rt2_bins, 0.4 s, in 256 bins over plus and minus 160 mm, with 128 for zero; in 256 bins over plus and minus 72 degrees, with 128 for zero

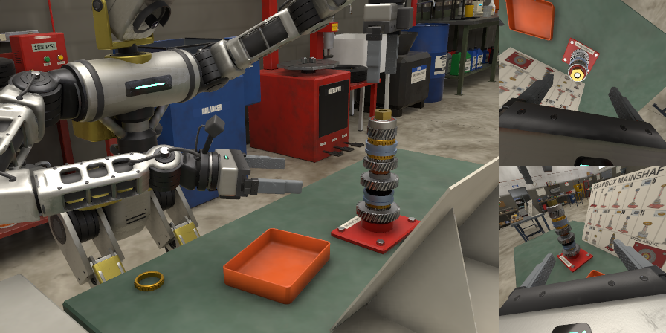R 488 8 933, 59 80 -15, 81 -59 0, 110. L 537 231 1084, 0 -1 -100, -24 97 -1, 105. Base. Camera 992 -580 1217, -67 67 -33, 71 70 -4

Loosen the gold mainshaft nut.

0 128 128 128 128 128 128 0 134 120 96 128 128 111 133 128 128 128
